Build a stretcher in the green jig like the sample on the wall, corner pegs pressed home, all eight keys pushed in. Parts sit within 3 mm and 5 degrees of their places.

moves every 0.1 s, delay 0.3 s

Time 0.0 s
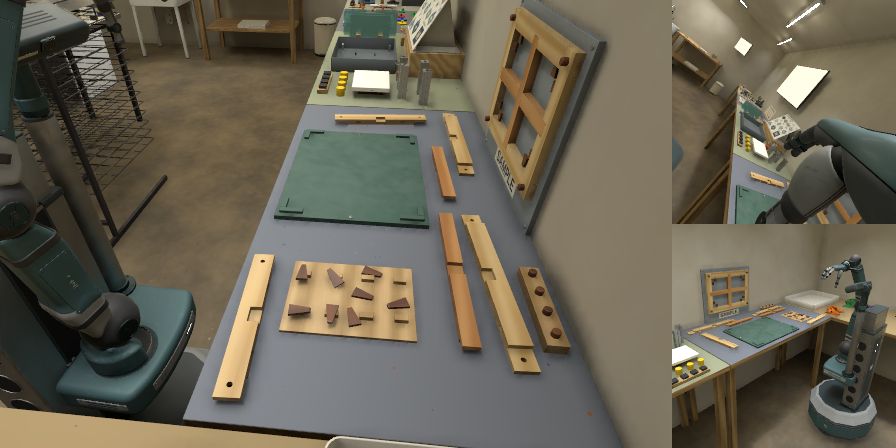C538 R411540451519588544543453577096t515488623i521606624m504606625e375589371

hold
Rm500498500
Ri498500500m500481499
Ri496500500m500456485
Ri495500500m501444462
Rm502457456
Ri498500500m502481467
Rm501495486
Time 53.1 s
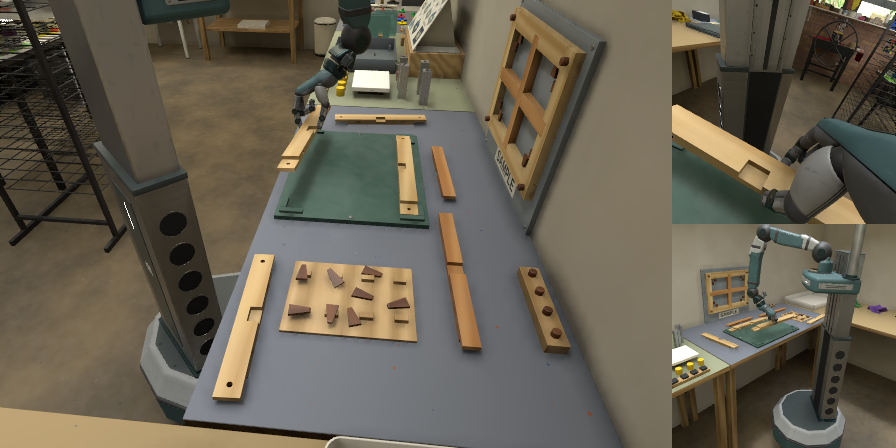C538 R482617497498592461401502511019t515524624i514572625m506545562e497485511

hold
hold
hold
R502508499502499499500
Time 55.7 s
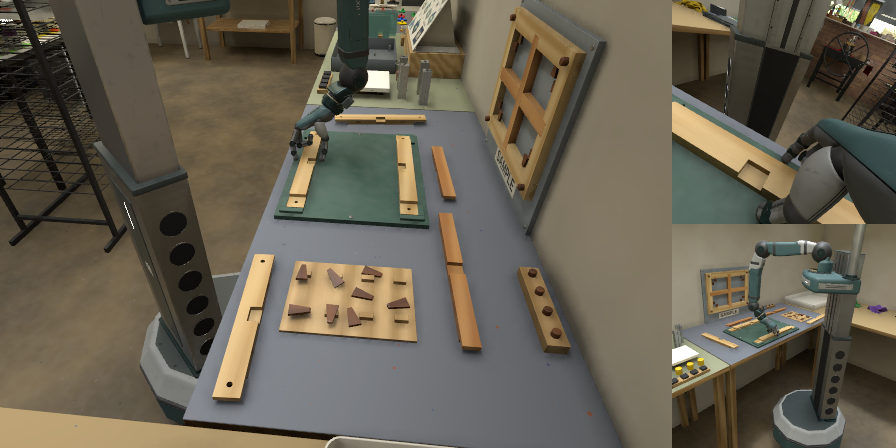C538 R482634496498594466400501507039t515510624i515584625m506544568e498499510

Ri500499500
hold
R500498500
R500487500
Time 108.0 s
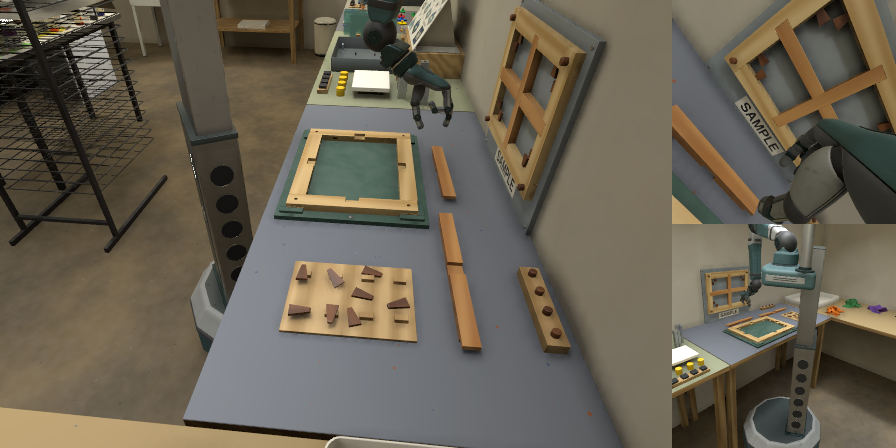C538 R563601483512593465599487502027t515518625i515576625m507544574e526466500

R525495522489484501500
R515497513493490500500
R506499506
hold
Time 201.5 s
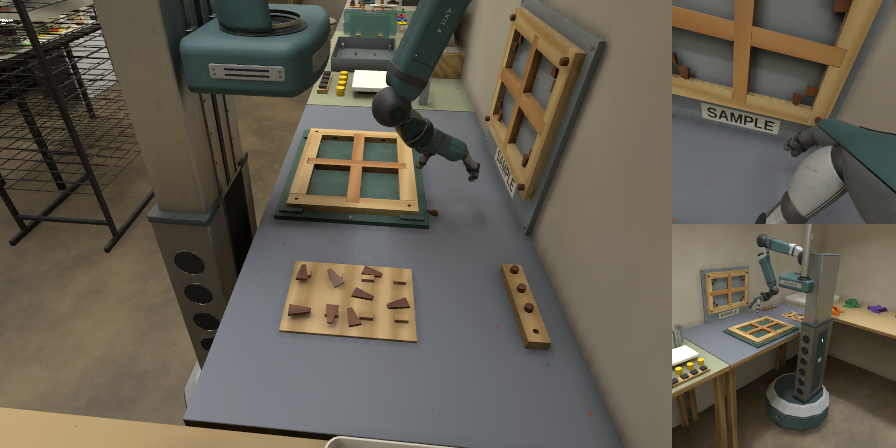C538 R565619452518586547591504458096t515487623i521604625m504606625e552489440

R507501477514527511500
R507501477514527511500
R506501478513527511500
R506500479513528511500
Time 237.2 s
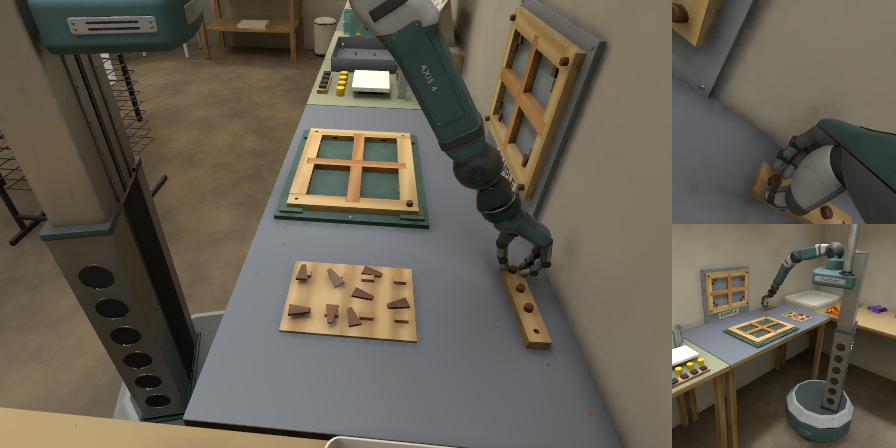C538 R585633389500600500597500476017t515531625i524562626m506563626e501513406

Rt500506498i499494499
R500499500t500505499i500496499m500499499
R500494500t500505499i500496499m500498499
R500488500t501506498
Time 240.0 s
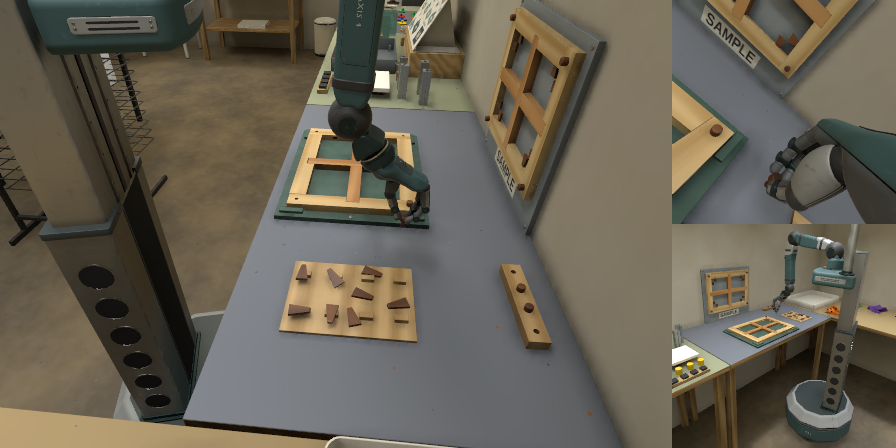C538 R530623417500600500599500488006t516536624i524558626m506557624e504482417

R450501525500493501500t502511496i498492497m500497499
R450500525501492501500i498491497
R450500526500490500500t502509497i498492497
R450500526500488500500m500498499
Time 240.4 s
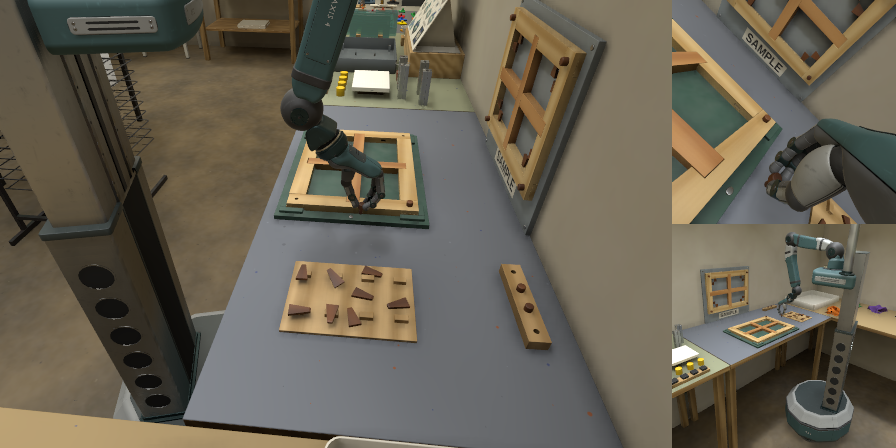C538 R508623428500600499600500498006t516537624i524558626m506557625e505486426

R452501524500488500500
R460501520501489500500
R471500515501491500500t502510497
R484500509t502508498m500499500
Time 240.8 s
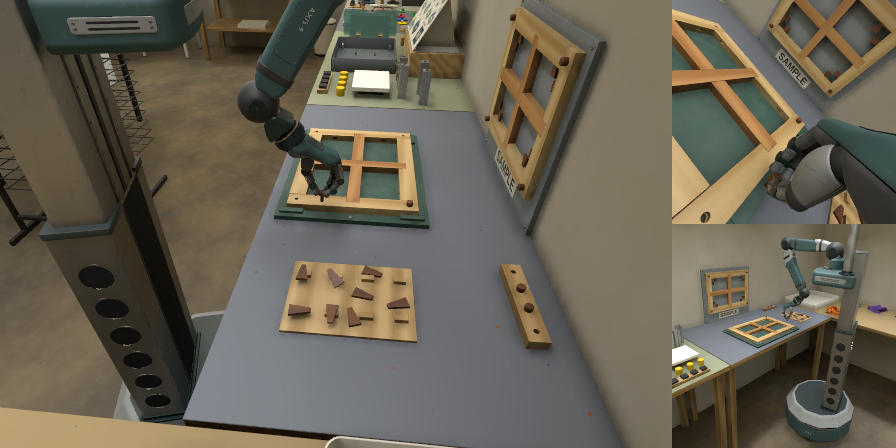C538 R488622439500600499599500514006t516537624i524558625m507557624e505495439

R494501503500498501500t502506498i498493498
hold
Rt502506498i499494498m499500500
Rt502505499m500501500
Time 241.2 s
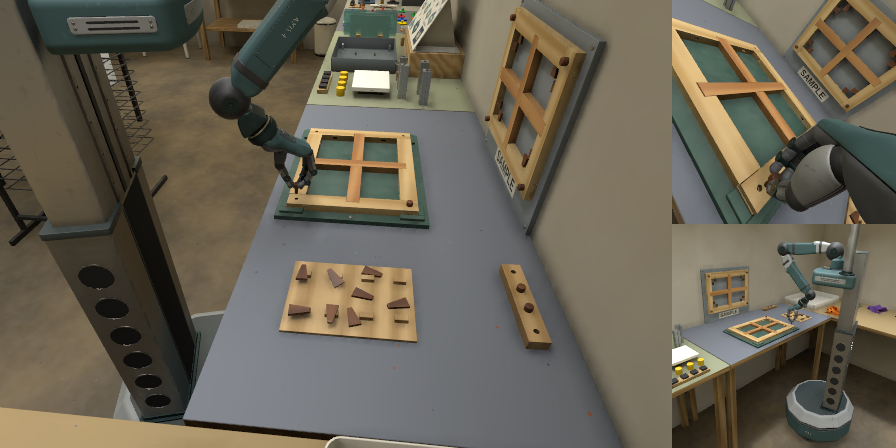C538 R477623444500600500597500524006t516536624i524558625m507557625e503500447

R501504501i499495498
R502507501i499494498
R502508500t502507498m500499500
R502507500
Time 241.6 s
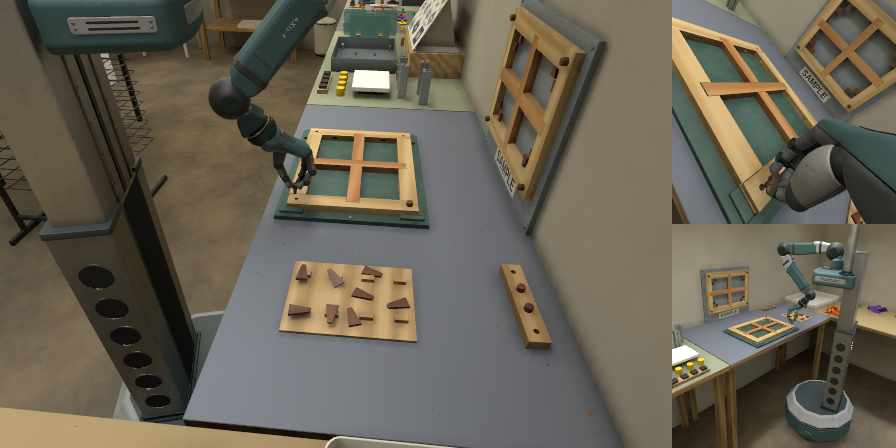C538 R477623444500600500597501524007t516536624i524557626m506558625e503500447

R500506500
R500505500
Rt502505498i498495498
hold
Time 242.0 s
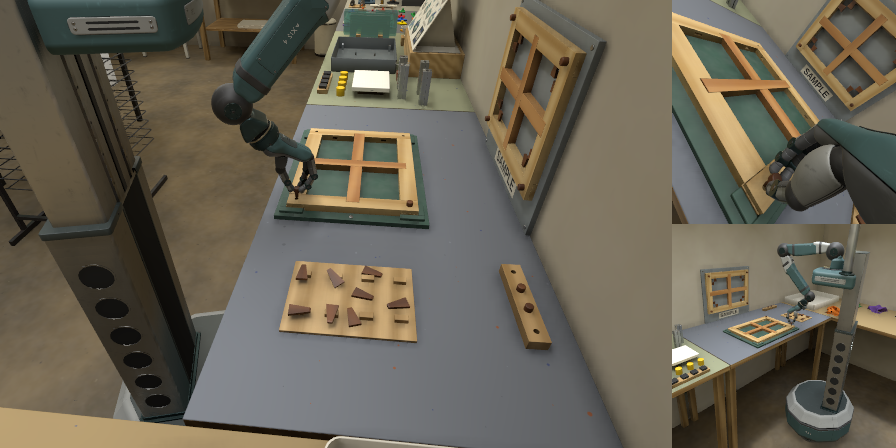C538 R478626445499600500597501524007t516536624i524558625m506558625e503503447

R500501500t500504499i499499500
Rt499506498i500498499m500496498
R500499500t500511496i499496498m500494497
R500495500t500512496i499495498
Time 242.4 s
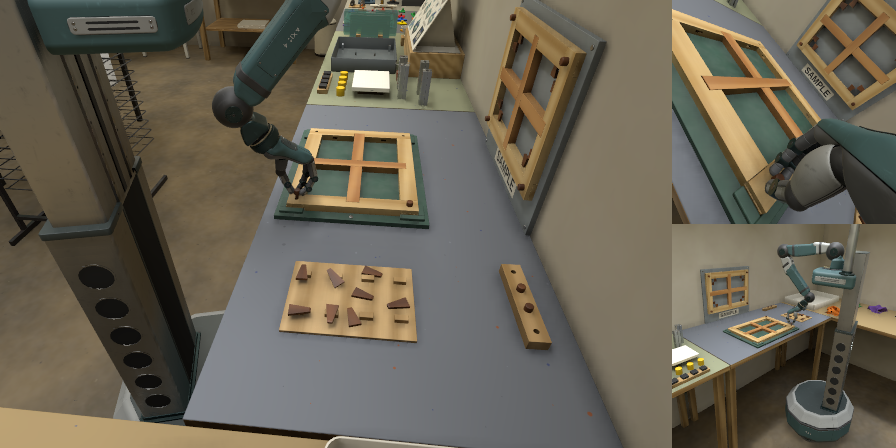C538 R478627445499600500597501524006t517536624i523555625m506559626e503503447

R500492500t500510497i499496499
R501490500t500512496i499495499m499493497
R500490500
Rt499511496
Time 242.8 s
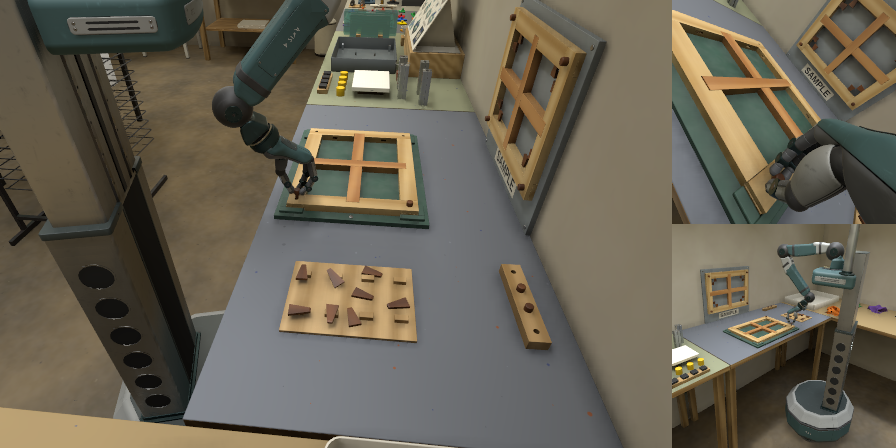C538 R478626445499600500597501524005t517537623i523555624m507559625e503502447

Rt499509497i499496498m500494497
R500500500t499508498i499497499
Rt499507498i500498499m500495498
Rt499507498
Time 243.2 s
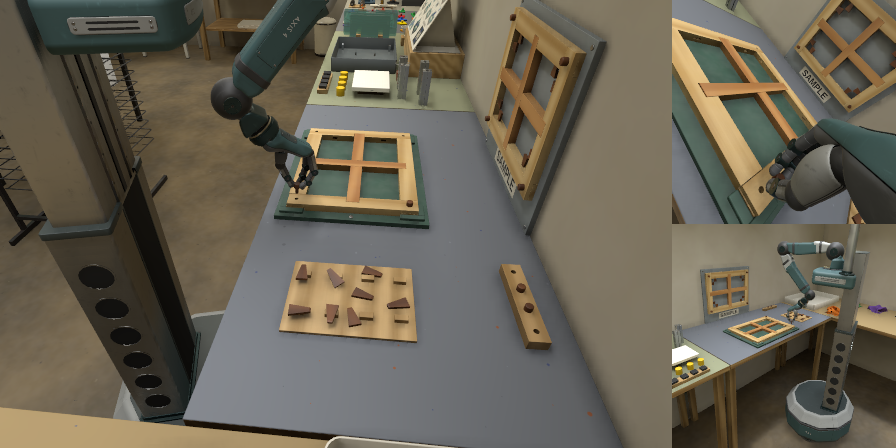C538 R478623445499600500597501524005t517537623i523555625m506559625e503499447

R499504500t499506498i500498499
R499509500t498505498i500499499m500496498
R499510500i500499500
R499508500
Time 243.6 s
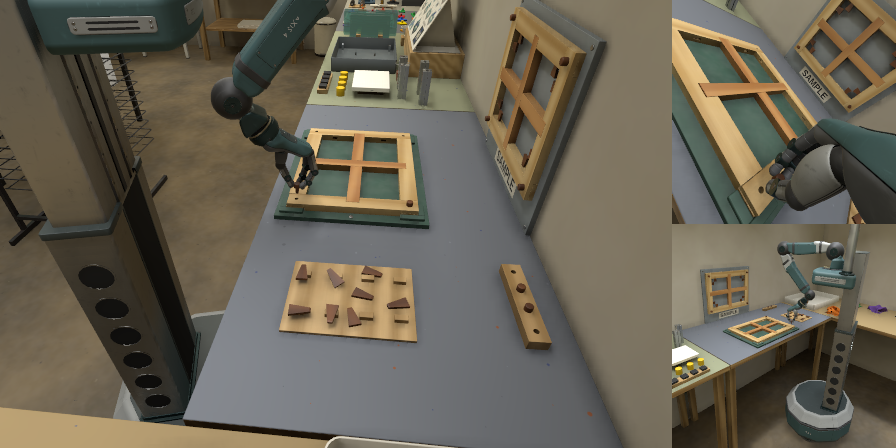C538 R478623445499600500597501524005t517537624i524555625m506559625e503499447

R499507500t499508498i499498500m500494498
R500505500t500509497i499497499m500493497
R500503500
Rt499507498m500494498
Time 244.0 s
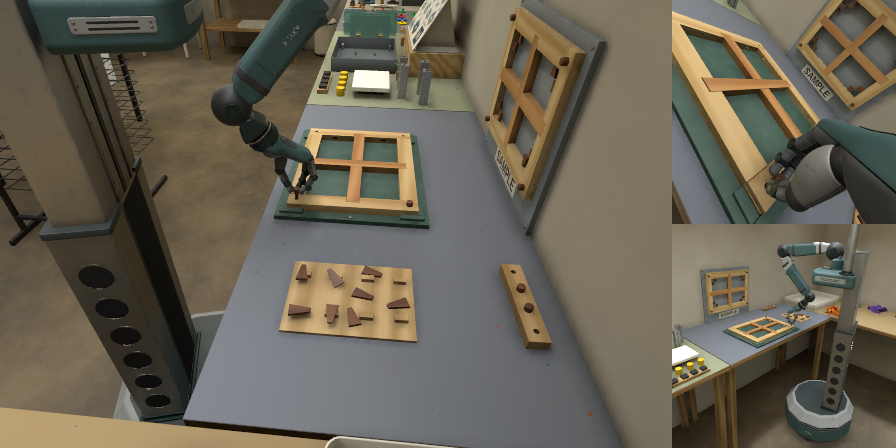C538 R477627445499600500597501524006t516537624i524555625m506560625e503504447

Ri500499499
hold
R500500500t499509497i499498499m500493497
R500496500
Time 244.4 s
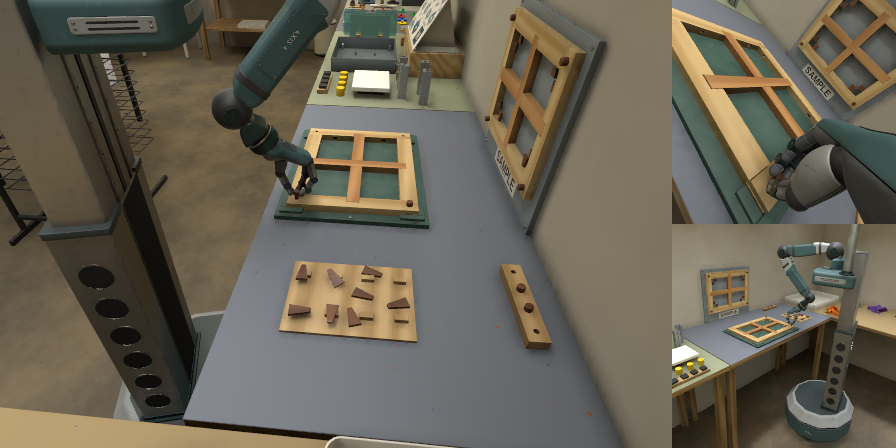C538 R478628445499600500597501524005t516537624i524554625m506559625e503504447

R500492500t499507498i499498500m500494497
R500490500t499506498i500499500
R500490500
R500493500t499505498m500496498
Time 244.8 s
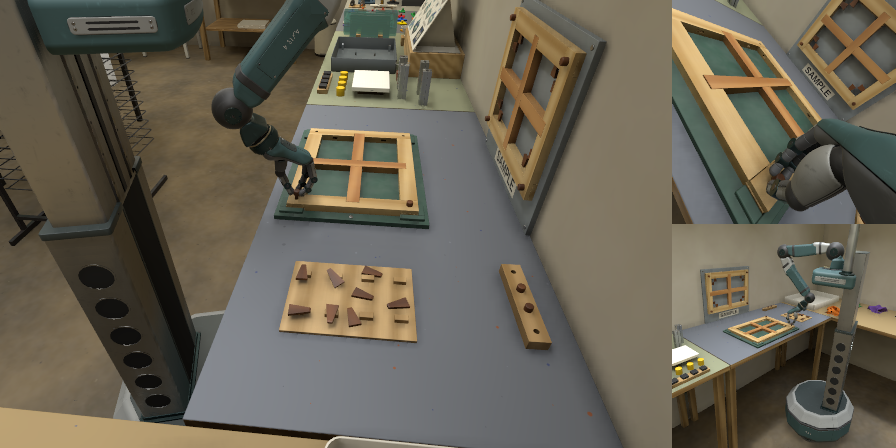C538 R478627445499600500597501524005t516537624i523555624m507559626e503503447

Ri500501500m500495498
hold
Rt499507498i500499500m499494498
R500501500t500511497i499496499m499492497
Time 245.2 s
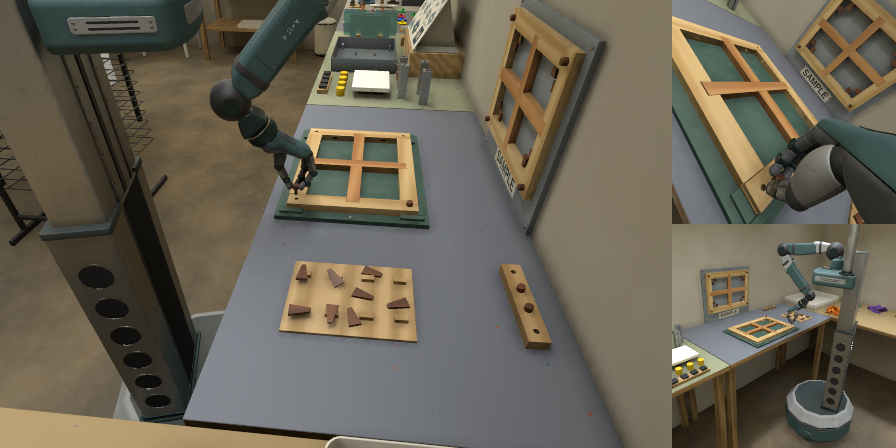C538 R478623445499600500597501524006t516536624i524555625m507560625e503500447

R500505500t500512496
R499509501t500511497
R499510501t499508497i500498499m500494497
R499508500t499506498i500499499
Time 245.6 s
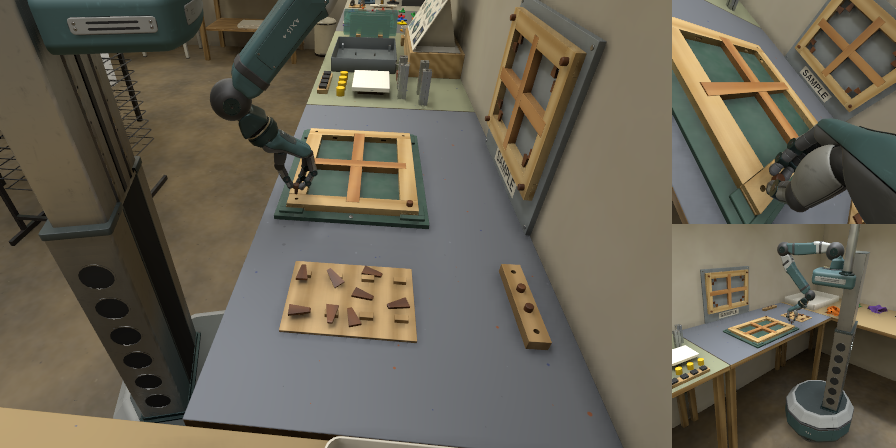C538 R478624445499600500597501524005t516537624i524555625m506559626e503501447

R500507500t499505499m500495498
R500506500t499505499i499500500
Rt499507498i500499500m499494497
hold
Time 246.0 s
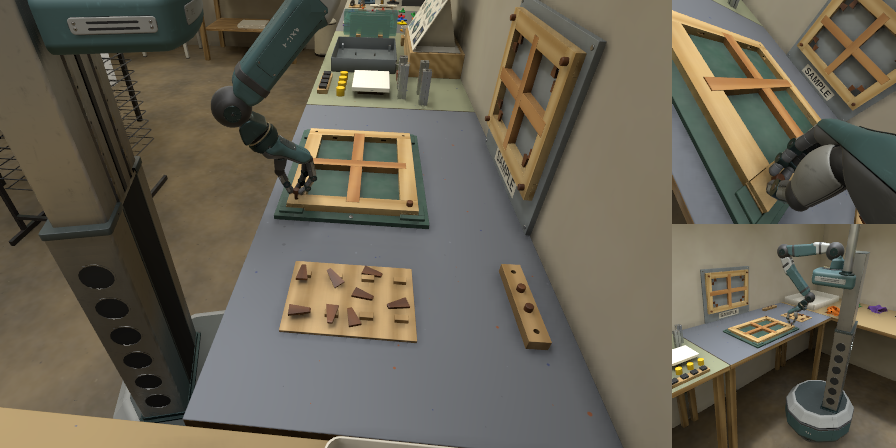C538 R477627445499600500597501524006t516536624i524555624m507559625e503504447

Rt500507498m500495498
Rt500505498i499500500
hold
R500502500m500496498
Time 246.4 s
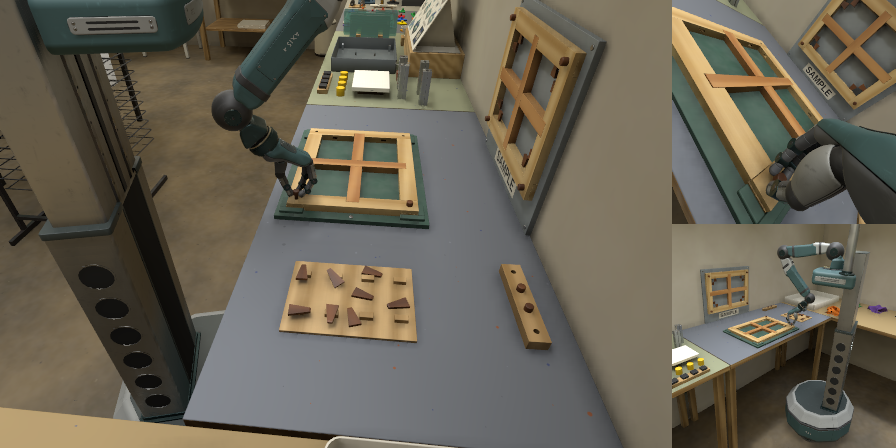C538 R477629445499600500597501524006t515536624i524555625m506559625e503505447

R499503500t500507498i500499500m499495498
R498503499t500510497i500497499m499494498
R499504500t501516495i499494498m499491497
R499503500t501517494i499493497m500490496
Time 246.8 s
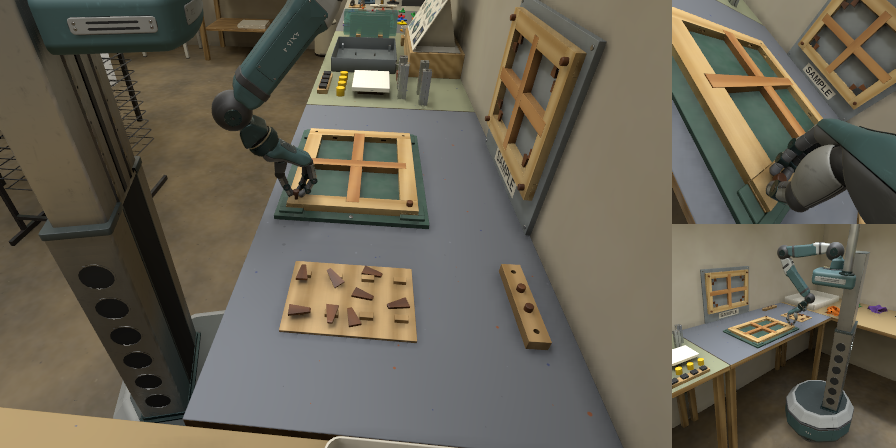C538 R477629445499600500597501524007t516535624i523556625m507559625e503506447

Rt501510496m500494497
Rt500502499i500498499m500498499
R500500500t499499500i500499500m500499500
Rt499499501i500500501m500500501
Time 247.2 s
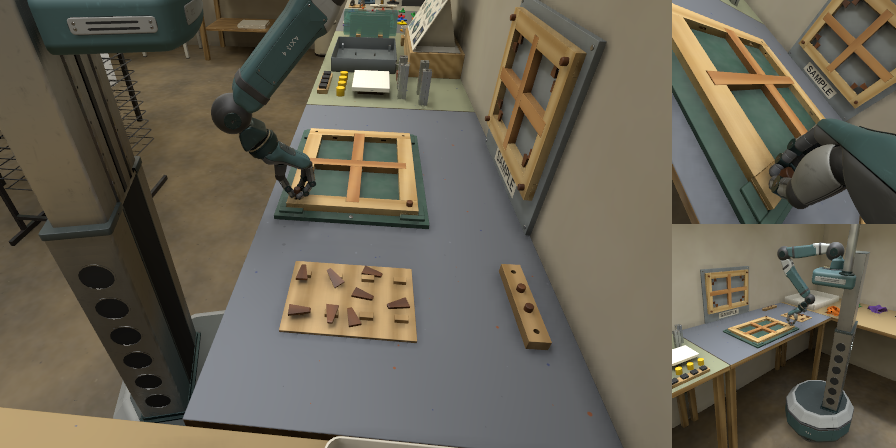C538 R477630445499600500597501524000t516543622i523553624m506555624e502507447

Rt499496501i500504501m500503501
Rt499490502i501510501m500508501
Rt499485502i502514501m500511501
Ri500512500m500510500
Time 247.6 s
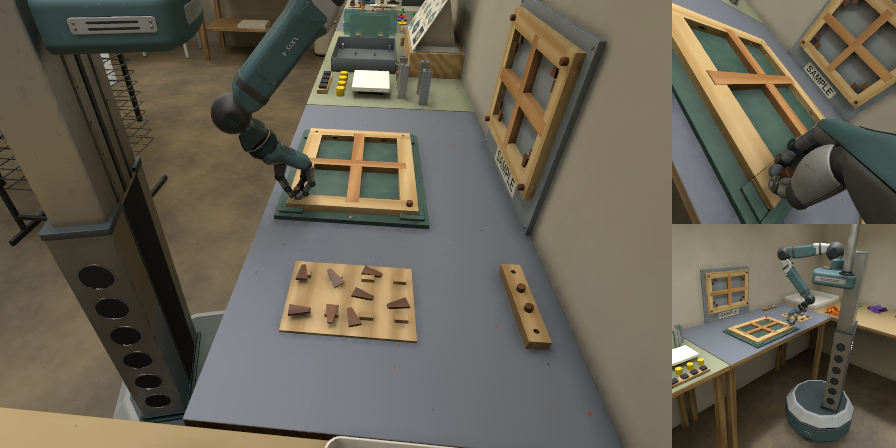C538 R477630445499600500597501524000t516541623i524553625m506556625e502507447

Rt500492500
hold
hold
R500499500
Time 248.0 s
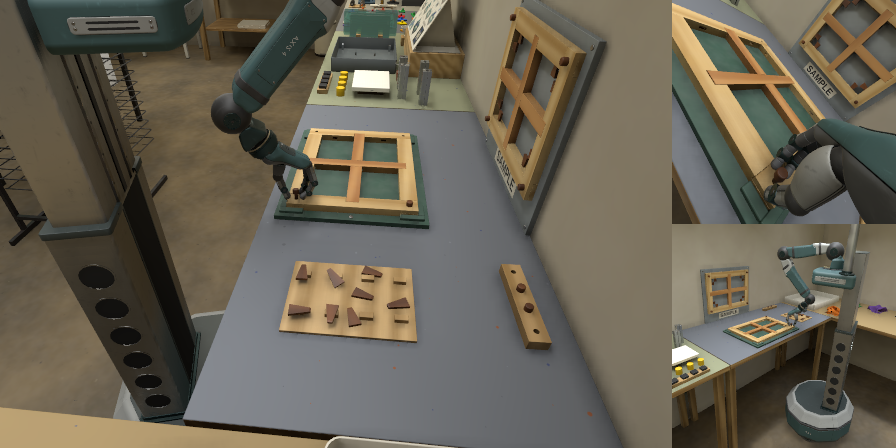C538 R477630445499600500597501524025t515527625i525567625m506567625e502507447

R500493500
R501487500
R505486501
R509489502
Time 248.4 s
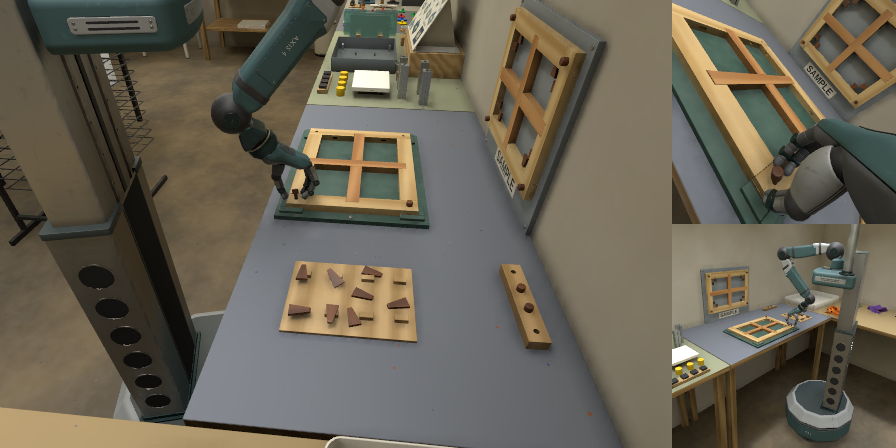C538 R477630445499600500597501524028t515525624i524569625m506569625e503506447

R514495503
R515500502500501500500
R510505501
R504507501
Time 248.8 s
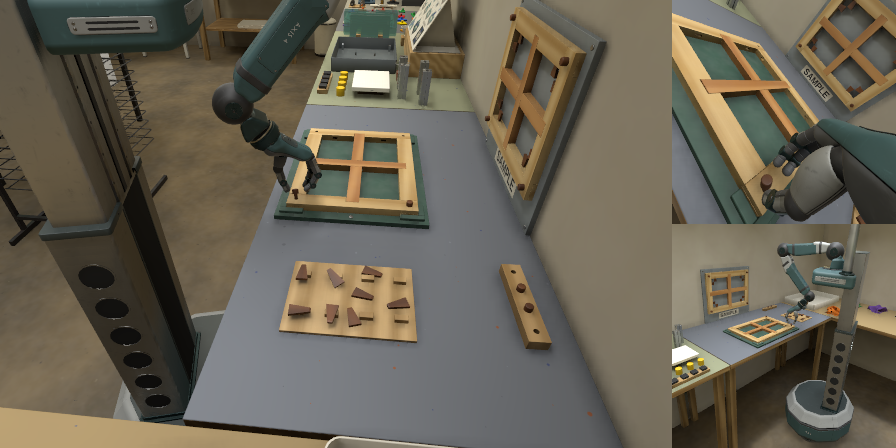C538 R480625445499600500597501524028t515525624i524569625m506569625e503499447

R501508500
R500508500
R500509500
R500508500
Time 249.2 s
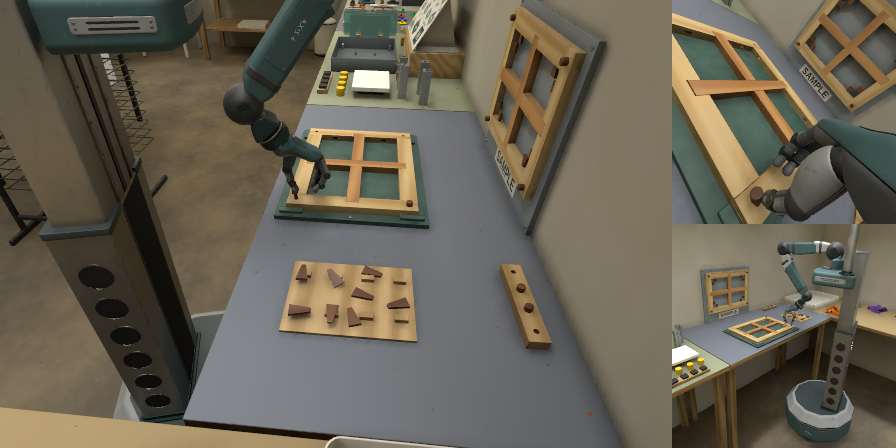C538 R483627446499600500597501523028t515525624i524569625m506569625e503500447

R500508500
R500509500
R501508500
Rt504503500
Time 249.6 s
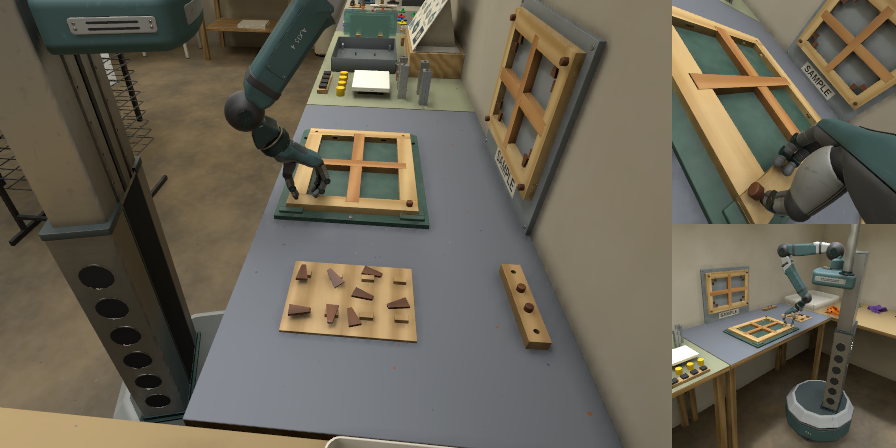C538 R483630445499600500597501523029t513524624i524569625m506569625e503503446

Rt504513498i499496500m500495499
Rt505523494i499491498m500490497
Rt506530490i498487496m500487495
R501504500t507525492i498488497m500492497
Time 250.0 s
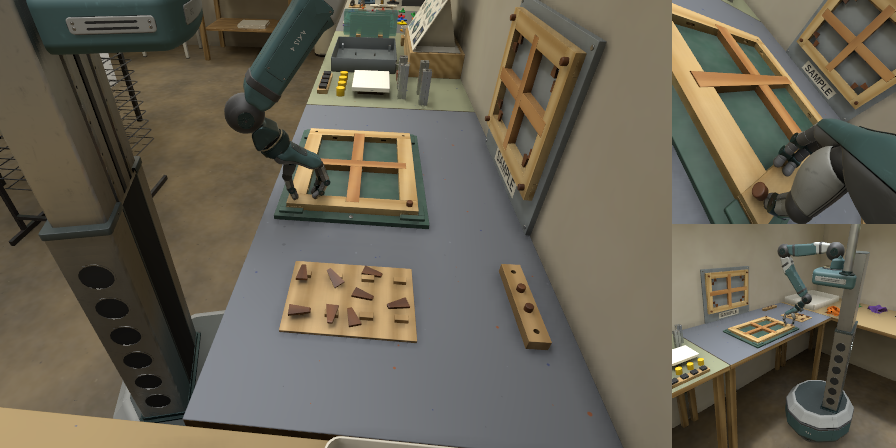C538 R483630445499600500597501523029t512524624i524568625m506568625e503503446

R504500501t506514496i500498500m500500501
R501495500t501480507i502512504m500512505
R500493498t499478507
R500495498i501508502
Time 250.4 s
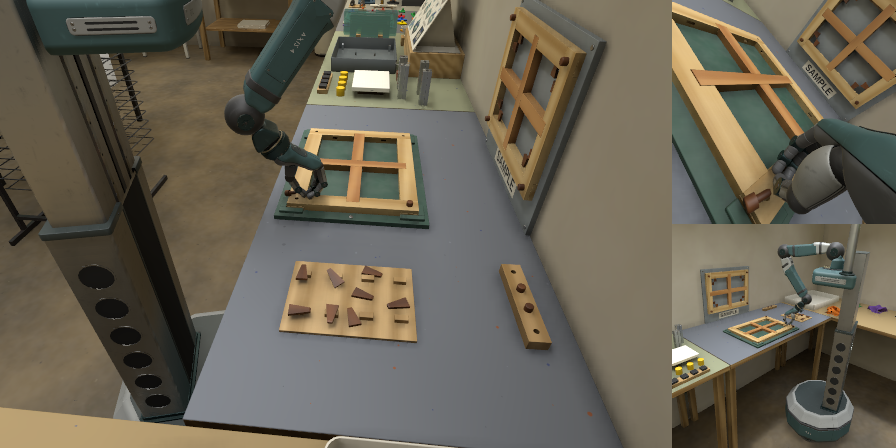C538 R483631446499600500597501523000t516547617i522557622m506557621e503503447

hold
hold
hold
hold
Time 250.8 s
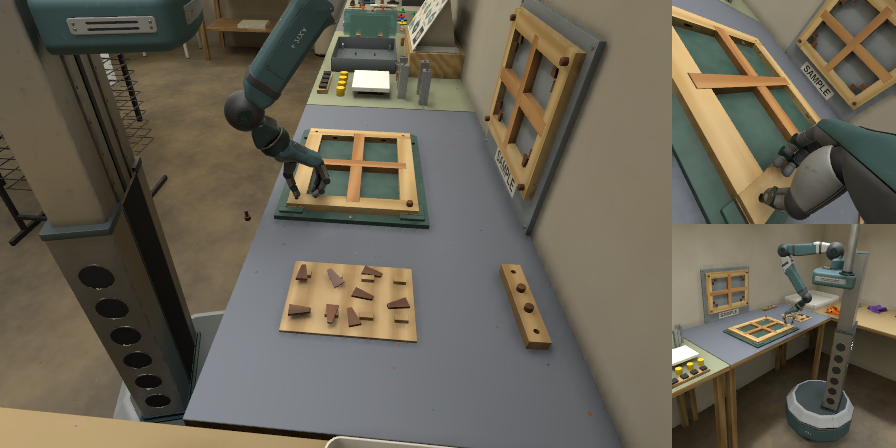C538 R483629445499600500597501523027t515526624i524569625m506568626e503502446

hold
hold
hold
hold
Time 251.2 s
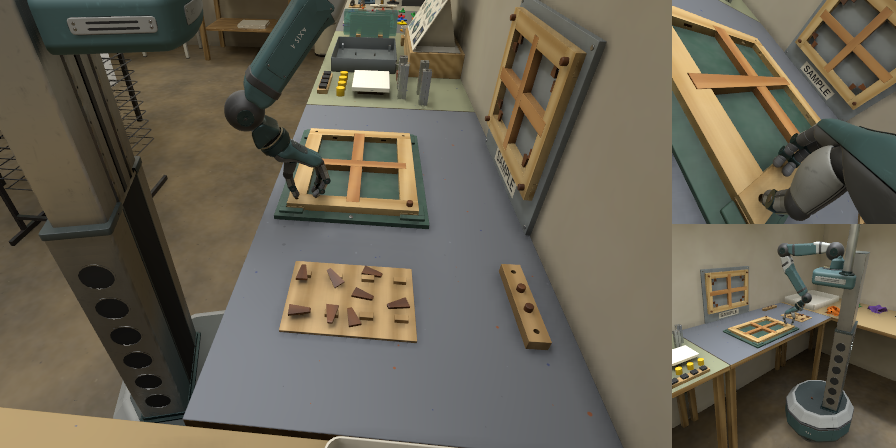C538 R483629445499600500597501523028t515525624i524569625m506568626e503502446

R502498499500501500500t500501500i500499500
R510490494500504500500
R521483487500507500500
R536486477500511500500
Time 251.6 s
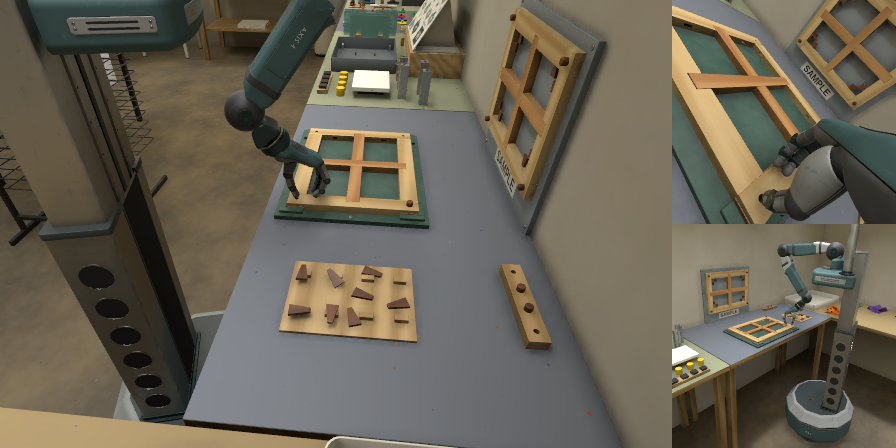C538 R484629445499600500597501523028t515525624i524569625m506568626e503501446

R549495468500514500500
R555499464500515500500
R556500463500513500500
R555499463500511500500
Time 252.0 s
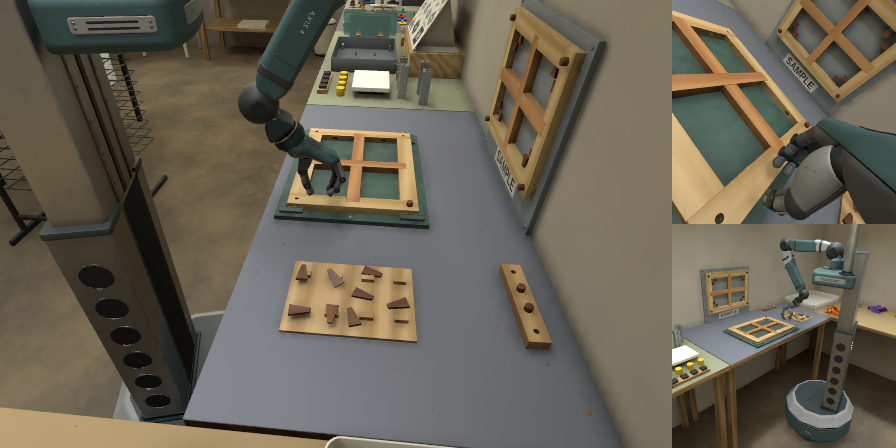C538 R497624436499600500600501508027t515526624i524568625m506568626e505490433

R556499463500510500500
R555499463500509499500
R555500463500508499500
R555500464499507500500
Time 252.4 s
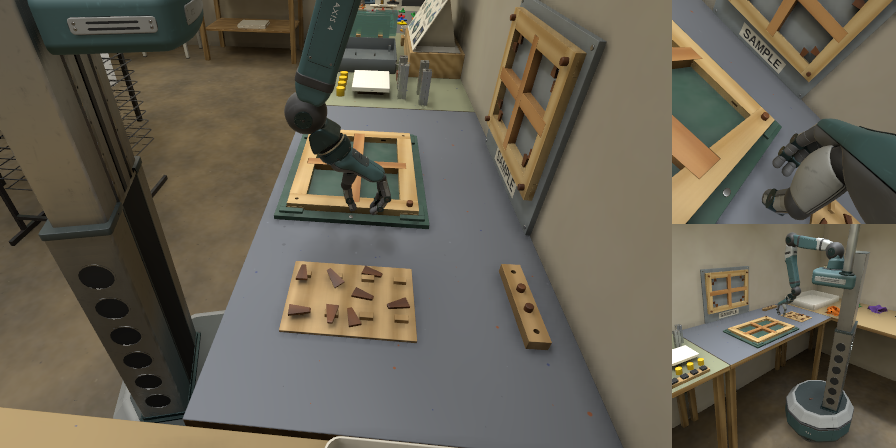C538 R521624420499600500599501490027t515526624i524568625m506568626e504484418

R555499464499506500500
R555499464499505499500
R555500464500505499500
R555500464500505499500
